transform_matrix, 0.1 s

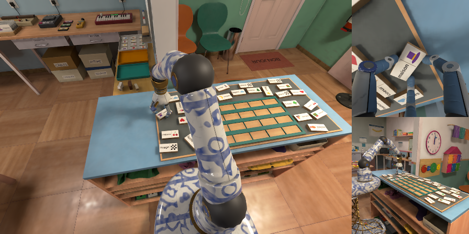R 557 112 29, 0 0 -100, 87 49 0, 55, tips 0 -36 148, 30 19 147, -30 19 147. Base. Camera 14 138 663, 61 -11 -79, -18 -98 0
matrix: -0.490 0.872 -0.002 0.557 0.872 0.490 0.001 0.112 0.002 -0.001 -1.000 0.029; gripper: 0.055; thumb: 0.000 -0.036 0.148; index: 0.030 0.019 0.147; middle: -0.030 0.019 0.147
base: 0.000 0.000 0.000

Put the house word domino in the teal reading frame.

matrix: -0.490 0.872 -0.002 0.557 0.872 0.490 0.001 0.112 0.002 -0.001 -1.000 0.028; gripper: 0.032; thumb: 0.000 -0.023 0.143; index: 0.019 0.010 0.142; middle: -0.020 0.010 0.143
